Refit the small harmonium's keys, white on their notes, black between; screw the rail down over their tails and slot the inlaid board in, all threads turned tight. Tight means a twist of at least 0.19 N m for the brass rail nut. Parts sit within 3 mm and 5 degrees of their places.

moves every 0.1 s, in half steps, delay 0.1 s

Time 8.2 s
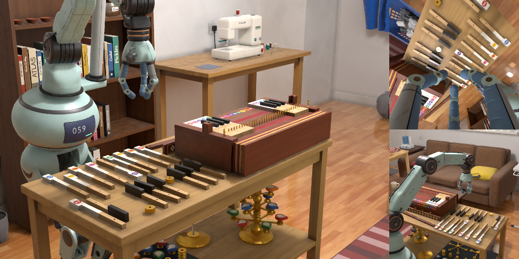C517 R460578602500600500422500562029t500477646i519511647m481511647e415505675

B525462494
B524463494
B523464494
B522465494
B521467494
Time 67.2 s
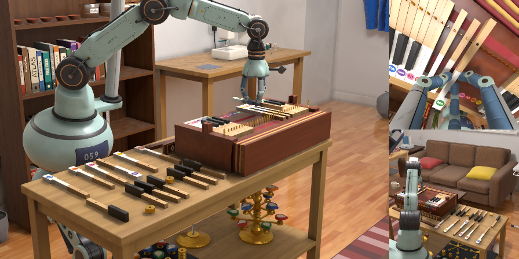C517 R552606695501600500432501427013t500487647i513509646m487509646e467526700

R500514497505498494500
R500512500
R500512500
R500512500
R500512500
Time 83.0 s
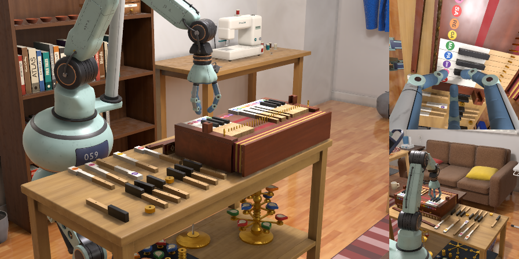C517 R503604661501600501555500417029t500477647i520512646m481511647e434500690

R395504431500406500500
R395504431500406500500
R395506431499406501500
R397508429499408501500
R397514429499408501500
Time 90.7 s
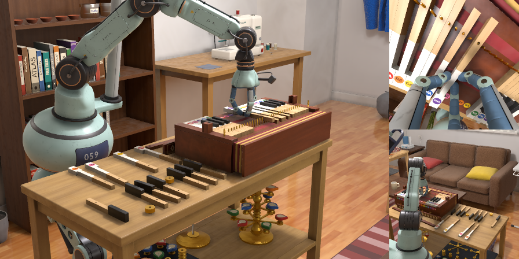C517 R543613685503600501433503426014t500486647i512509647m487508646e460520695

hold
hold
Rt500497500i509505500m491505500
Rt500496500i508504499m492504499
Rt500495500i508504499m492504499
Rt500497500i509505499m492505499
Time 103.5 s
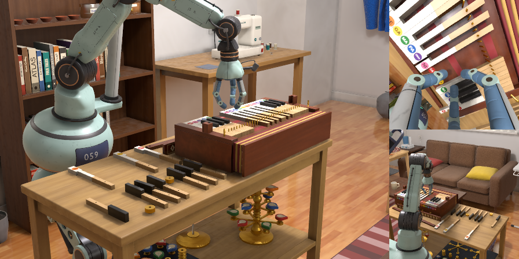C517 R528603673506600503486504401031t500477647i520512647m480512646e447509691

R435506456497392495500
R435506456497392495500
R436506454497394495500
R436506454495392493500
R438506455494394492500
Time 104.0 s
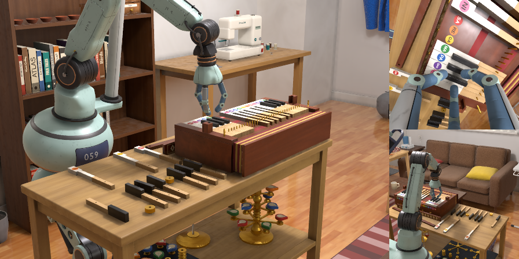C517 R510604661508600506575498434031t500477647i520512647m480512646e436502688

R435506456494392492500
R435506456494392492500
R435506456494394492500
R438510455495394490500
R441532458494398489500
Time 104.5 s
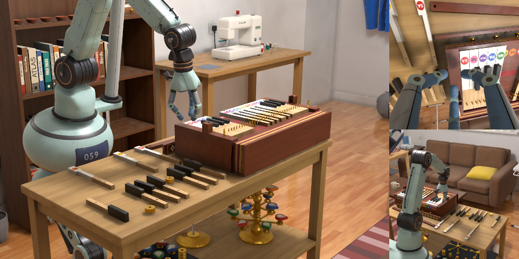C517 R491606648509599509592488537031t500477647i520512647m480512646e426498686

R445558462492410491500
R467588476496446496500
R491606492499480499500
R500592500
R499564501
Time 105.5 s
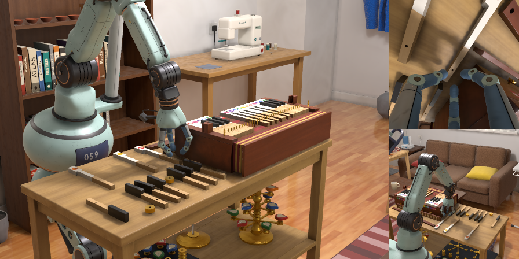C517 R483633643510599510567486572031t500477647i520512647m480512646e434506675

R496522502
R496528502
R497526500
R493516493
R488504487
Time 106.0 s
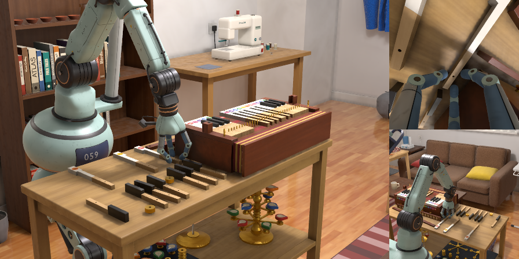C517 R482639642510599510567486572031t500477647i520512647m480512646e436509673

R492496491
R500492500
hold
R501496501
R500498500
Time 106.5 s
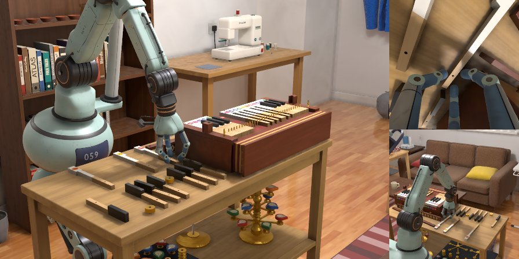C517 R481637641510599510567486572031t500477647i520512647m480512646e435508673

hold
R500496500m501499500
R500480500
R500458500500504500500
R495428503500522503500
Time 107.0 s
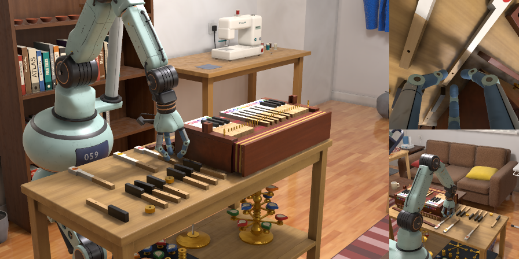C517 R481634641510599510568486572030t500477647i520512647m480511646e434507674

R491406508502544507500
R487414512505568510500
R482442514506588511500
R481466515505598512500
R481480515503600511500
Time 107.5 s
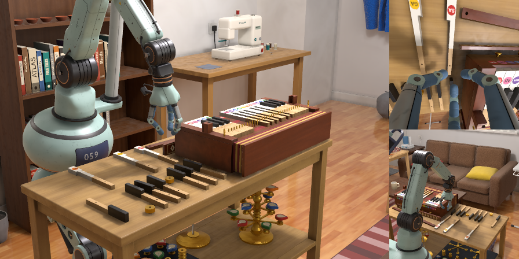C517 R478615644508599508597490522030t500477647i520512647m481511646e424498684

R481490518503600511500
R480498517505602510500
R481504515503600508500
R481508515502600510500
R481510515500600508500
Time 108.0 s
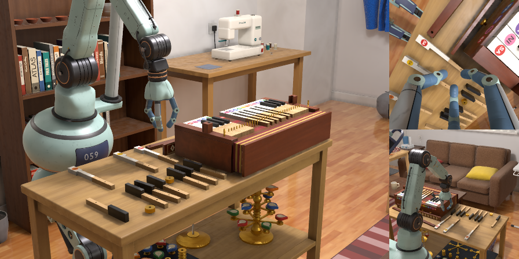C517 R472613648505600505576499434030t500477647i520512647m481511646e419495689

R481510515499602507500
R480512517500602506500
R480514517500602506500
R481520515500600506500
R483530517499600504500
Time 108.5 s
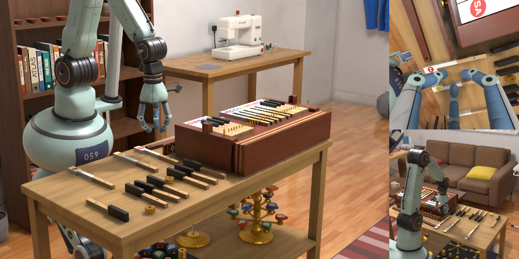C517 R467617653502600502490502400030t500477647i520512647m481511646e418494691

R483548517499594504500
R482562514497584503500
R489560509497554503500
R496548504499524501500
R499528501
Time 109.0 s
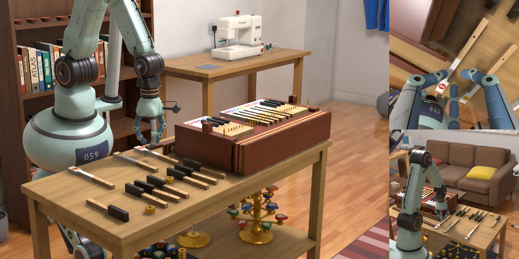C517 R463631656500600500429500430030t500477647i520512647m481511646e423497687

hold
hold
hold
R504512498
R504524498
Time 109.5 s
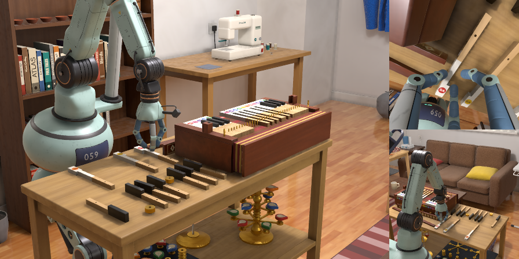C517 R463633656500600500428500431030t500477647i520512647m481511646e425498686

R503528500
R500526500
R500514500
hold
R500500500
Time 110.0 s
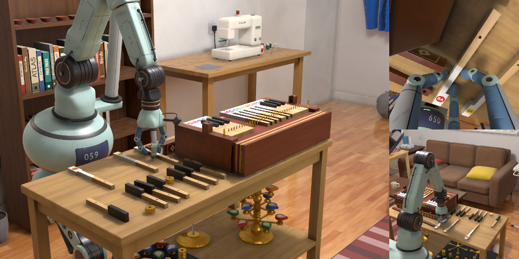C517 R464639656500600500428500431030t500477647i520512647m481511646e429501682

hold
Rt500510500i493496500m506497500
Rt500511500
hold
Rt500508499i496497499m504497500
Rt500511497i496495498m505495499
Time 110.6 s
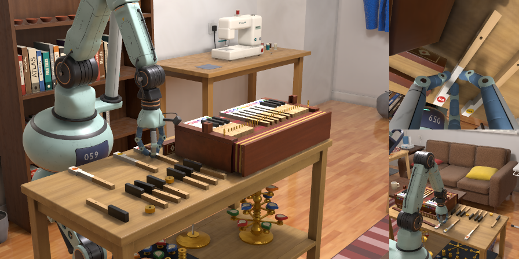C517 R464639656500600500428500431018t500485648i515510648m485510647e429501682

Rt500514495i495493496m506493498
Rt500515494i494491496m507491497
Rt500516492i493489494m507489495
Rt500517490i493487494m507487494
hold
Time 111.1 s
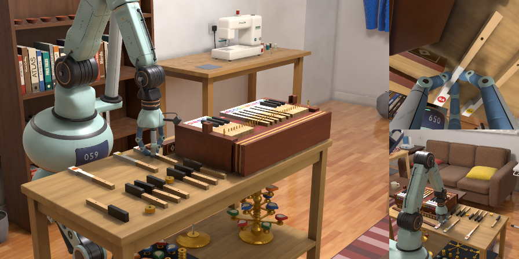C517 R464639656500600500428500431015t500487648i514510647m487510648e429501682

hold
hold
R500482500
R500462500
R504432501
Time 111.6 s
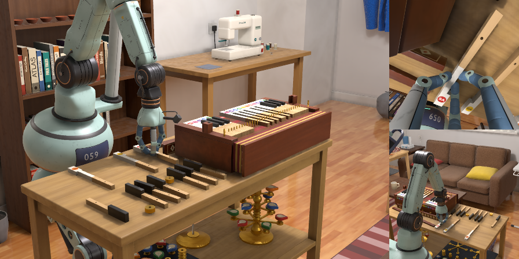C517 R464635656500600500428500431015t500487648i514510647m487510648e427499685

R511406502
R525390509
R542390516
R568404523
R589424529500498500500
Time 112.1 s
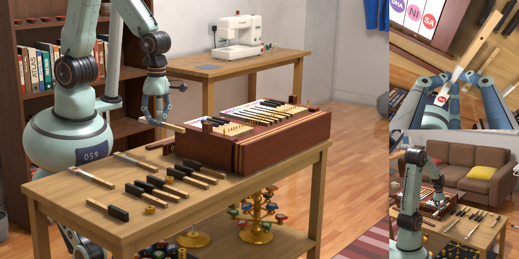C517 R471610659500600499428500431015t500487648i514510647m487510648e415492695

R607448534500496500500
R613472539
R619490541501498499500
R621502541501498499500
R620508540501496499500
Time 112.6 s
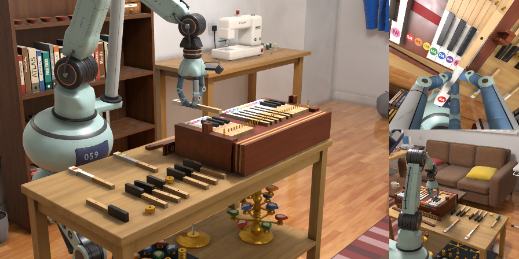C517 R501600668500600499430500429015t500487648i514510647m487510648e426496694

R620512540
R617512540501498499500
R607514536501498499500
R575522524500498497500
R542526513
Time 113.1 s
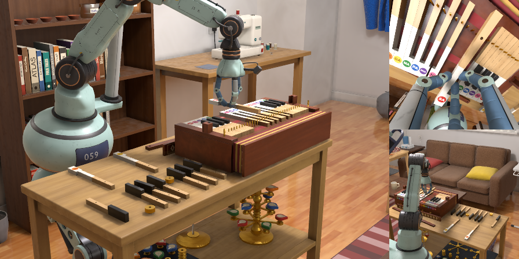C517 R532604679500600500431500427015t500487648i514510647m487510648e452512693

R517518505
hold
hold
hold
R499504499501498501500
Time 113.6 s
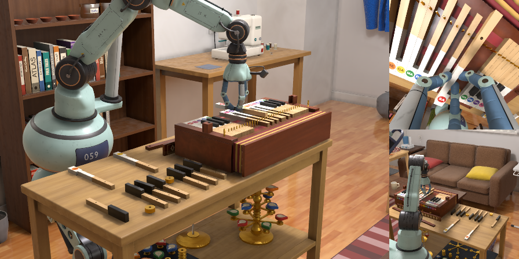C517 R535606679501600500431500427015t500487648i514510647m487510648e454514693

R499510499504496501500
R500512500
R500512500500500500500
R500512500
R500512500
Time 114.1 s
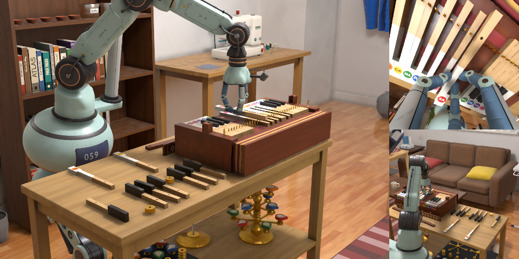C517 R535609679500600501433501426015t500487648i514510647m487510648e455514693

R500512500
R500512500
R500510500
R500506500
hold
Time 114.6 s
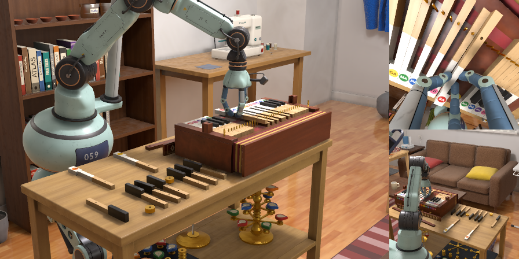C517 R535612679500600501432501426015t500487648i514510647m487510648e456515693

R500502500500502500500
R501500501500504500500
hold
Rt500503498i499497499m499497498
Rt500505497i499495499m498495497
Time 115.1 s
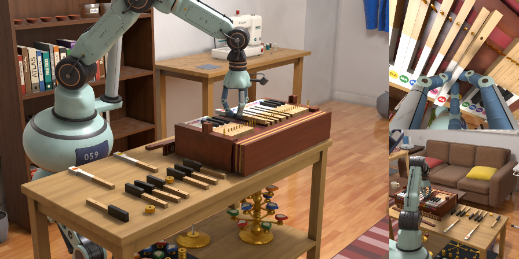C517 R535612679500600501431501427015t500486648i514510647m487510647e456516693

Rt500507497i498493499m498493497
Rt500510495i498492498m499492497
Rt500508494i507499499m492499498
Ri510501498m490501498
Rt500507493i509501498m491502498
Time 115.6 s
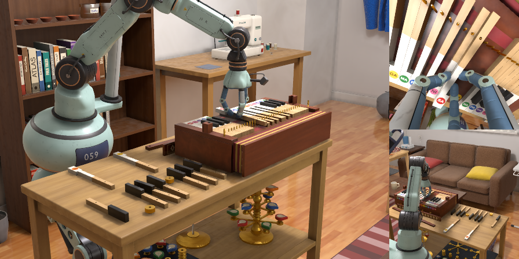C517 R535612679500600501431501427019t500486646i516510646m483510645e456516693

Rt500505496i510502499m488504501
Rt500502499i510504501m491504503
Rt500499503i507504503m497501504
hold
Rt500495504i492498501m510496500
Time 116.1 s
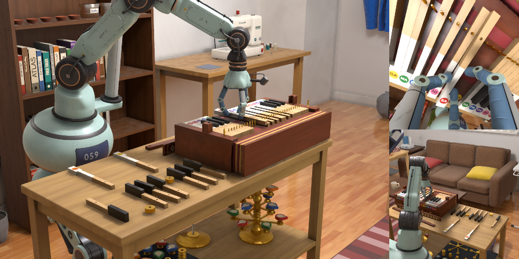C517 R535612679500600501431501427037t500487645i529516647m472516647e456516693

Rt500497502m508497499
Rt500499500i493497499m505498499
Rm501499500
Ri499499499m499499500
hold
R500498500t500493500i498498500m501499500
R500478500
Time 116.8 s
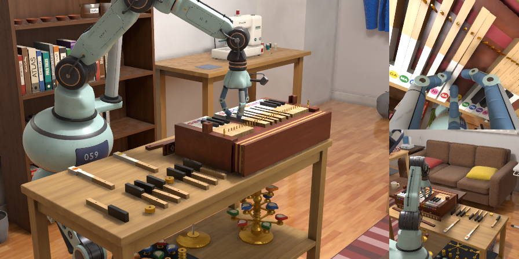C517 R535612679500600501431501427027t500484647i521513647m479512647e456516693

R494456497i499499500
R468440479
R437438460
R413464444
R398496434
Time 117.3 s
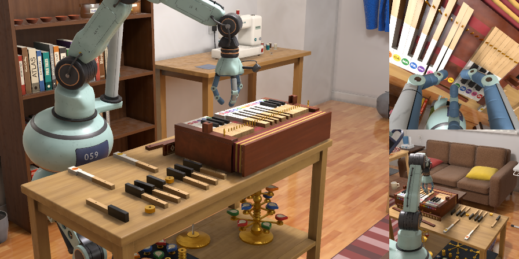C517 R525599674501600501431501427029t500478647i519511647m480511647e448509692

R391516430
R390524428
R390528428
R391528430499500501500
R393526431
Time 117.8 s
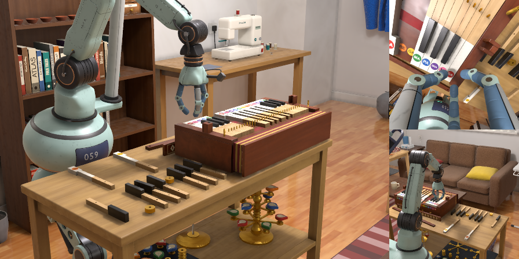C517 R496605655501600501431502427029t500478647i519511647m480511647e430499689

R391526430
R393526431
R393526431
R391528430
R394528430
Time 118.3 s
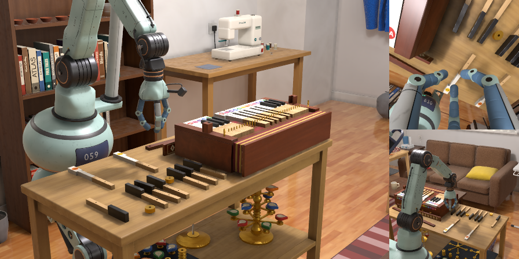C517 R465612636501600501431501427029t500478647i519511647m480511647e420496687

R394526430
R391528430499498501500
R392528428
R394530430
R401542433
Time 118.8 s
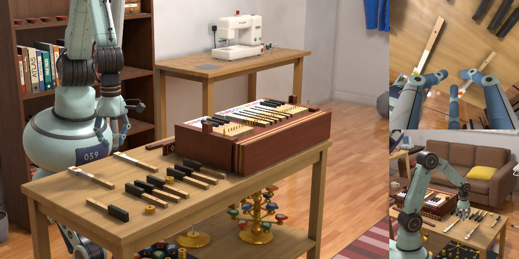C517 R436619617501600501432501427029t500478647i519511647m480511647e415497679

R417554442
R450558463497500500500
R478552483
R496530496499500501500
R500510500
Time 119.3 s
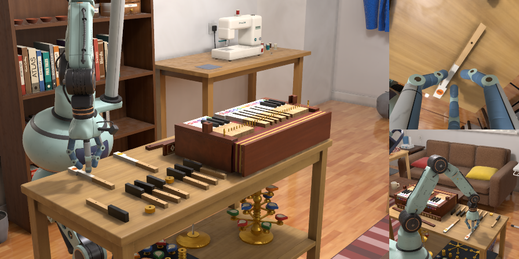C517 R420633607501600500432501427029t500478647i519511647m480511647e413504665

hold
hold
R500512500
R497524500
R497528500500502500500
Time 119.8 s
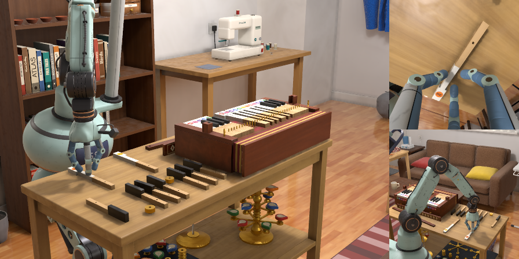C517 R420635607500600500432500427029t500478647i519511647m480511647e413505663

R500526500
R500516500
hold
R500500500
hold
Rt500509500i494496500m507496500
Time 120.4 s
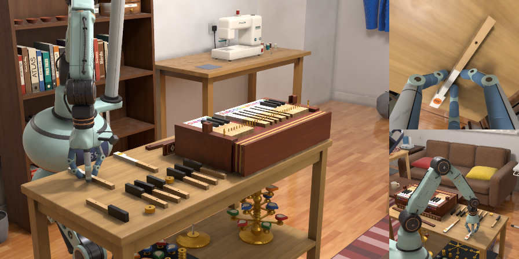C517 R420639607500600500431500427029t500478647i519511647m480511647e414507660

Rt500511500
hold
Rt500507499i496497499m504497499
Rt500510497i494495498m505495498
Rt500513495i493493497m506493497
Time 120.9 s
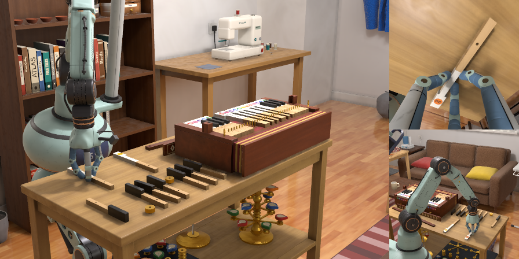C517 R420639607500600500431500427017t500485648i514510648m486510648e414507660

Rt500515493i492492496m507491496
Rt500516492i493490495m507489495
Rt500517490i493488494m507488494
hold
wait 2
R500484500
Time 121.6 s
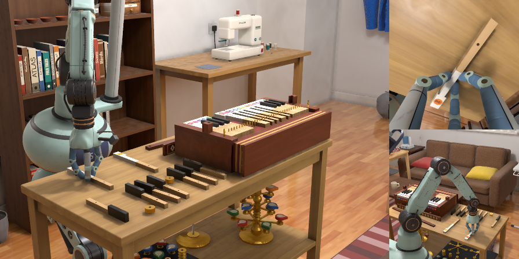C517 R420639607500600500431500427014t500486647i512510647m487509647e414507660

R501462501
R510434506
R522414514
R548414530
R573422544
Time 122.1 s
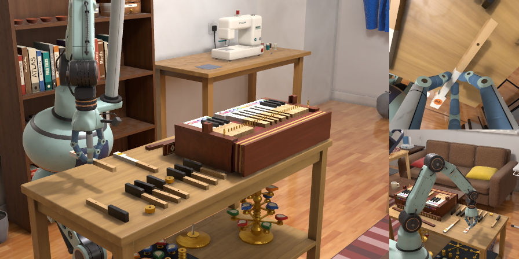C517 R424624610500600499431500427014t500486647i512510647m487509647e413501669

R591440554
R600456559
R603468562
R606474562
R606476562
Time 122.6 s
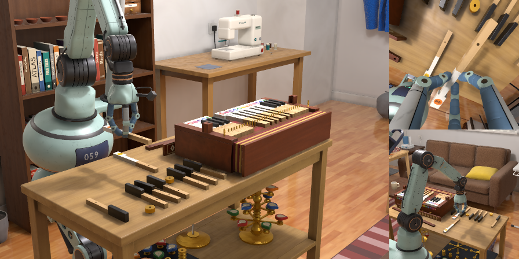C517 R449610625500600499431499427014t500486647i512510647m487509647e415495685

R606476562
R606474562
R606474562
R606476562
R606478562
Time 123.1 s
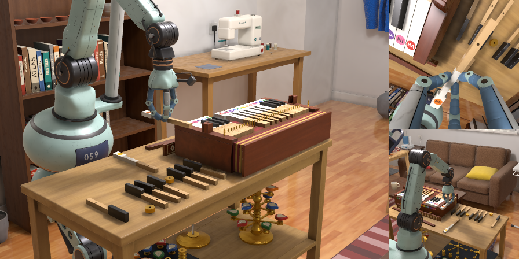C517 R478603642500600500431500427014t500486647i512510647m487509647e420495689

R607476563
R606476562
R606476562
R604478563
R604482563
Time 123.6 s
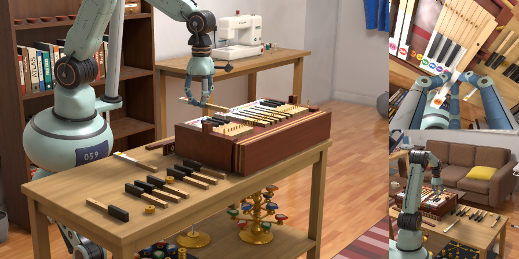C517 R507596658500600500431500427014t500486647i512510647m487509647e432500689

R603492562499498499500
R591522554
R573552544501500499500
R542558524
R515548508
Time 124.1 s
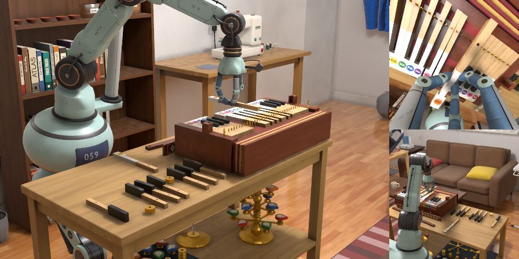C517 R531601673500600500431500427014t500486647i512510647m487509647e449510691

R501528501
hold
hold
hold
R498506496501492499500
R497510492501486499500
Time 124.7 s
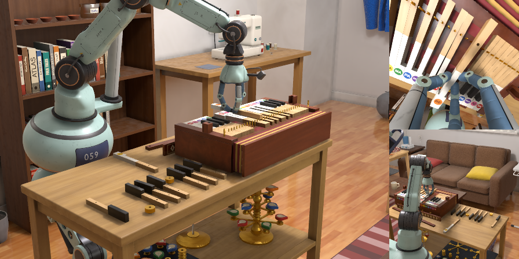C517 R532606673500600500431500427014t500486647i512510647m487509647e452513691

R497512495
R499512499
R500514500
R500514500
R500512500
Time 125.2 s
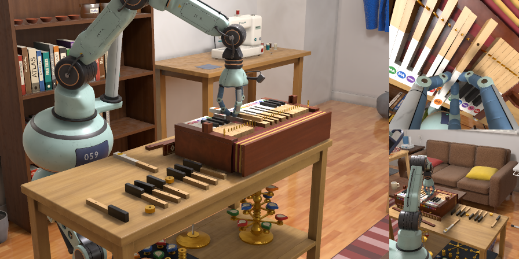C517 R531609672501600501436501423014t500486647i512510647m487509647e453513690

R500510500
R500510500
R500510500
R501506501500504500500
R503502503500508500500
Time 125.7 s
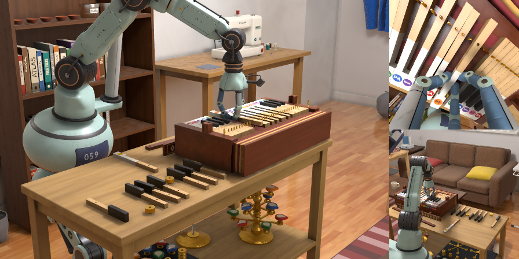C517 R531613672501600501436501423014t500486647i512510647m487509647e454514690

R503500505500508500500
R502498504500506500500
R501498501500504500500
hold
hold
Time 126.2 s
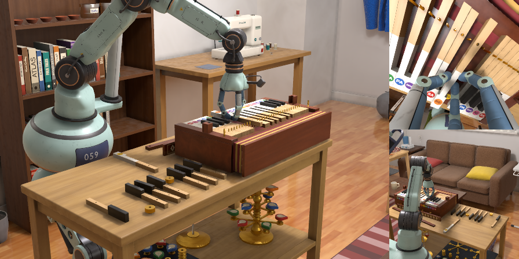C517 R532613673501600501432501427014t500486647i512509647m487509647e454514690

Rt500495500i509505500m492504500
Rt500492500i508504499m492505499
Rt500490499i508504498m492504498
Rt500495500i507504500m493504500
Rt500503500i503501501m498501501
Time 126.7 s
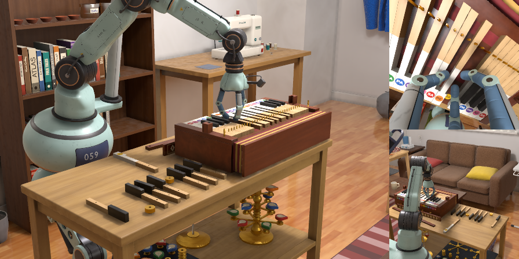C517 R532613673501600501431501427031t500478646i519513645m480513645e454514690

Rt500509500i501500501m500499501
Ri499498501m502498501
Rt500503500
Rm500499500
Rt500499500
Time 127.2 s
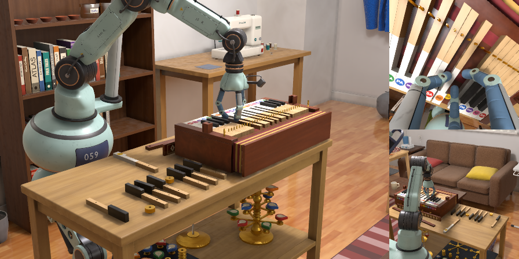C517 R532613673501600501431501427027t500485647i521513647m479513647e454514690

Rt500499500
hold
R500496500t500492500i498498500m502499500
R500478500t500493500
R493460496
R459454477
R424460456
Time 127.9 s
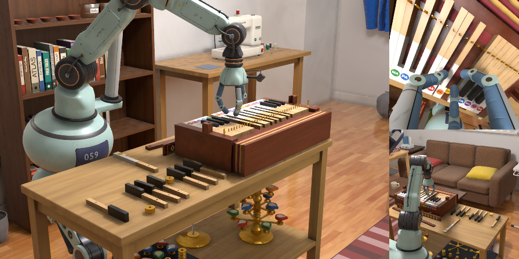C517 R530607672501600500432501427029t500478647i519511647m480512646e452513691

R400478443
R390498437
R387508434
R389508436
R387508434500502503500
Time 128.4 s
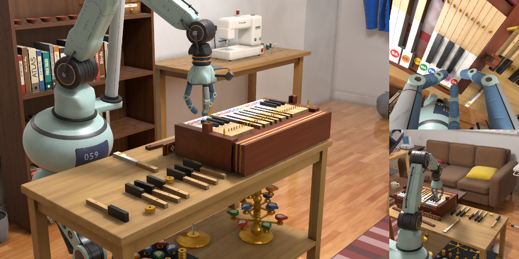C517 R502604656502600501431502427029t500478647i519511647m481512646e434501688

R387510434
R389516436
R390524437
R397544441
R408564444497500503500
